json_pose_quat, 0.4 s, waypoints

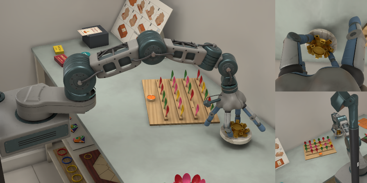R 722 -335 64, 12 -18 -98, 83 56 0, 74, tips 0 -45 157, 108 0 151, 0 47 157, -108 0 151. Base. Camera -285 -1374 1085, 42 74 -53, 88 -48 1
{"arm": {"position": [0.722, -0.335, 0.064], "rotation": [0.098, 0.465, 0.878, -0.052], "gripper": 0.074, "thumb": [0.000, -0.045, 0.157], "index": [0.108, 0.000, 0.151], "middle": [0.000, 0.047, 0.157], "ring": [-0.108, 0.000, 0.151]}, "base": [0.000, 0.000, 0.000]}

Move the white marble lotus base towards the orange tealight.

{"arm": {"position": [0.678, -0.296, 0.108], "rotation": [0.099, 0.465, 0.878, -0.053], "gripper": 0.059, "thumb": [0.000, -0.027, 0.152], "index": [0.098, 0.000, 0.155], "middle": [0.000, 0.019, 0.148], "ring": [-0.105, 0.000, 0.153]}}
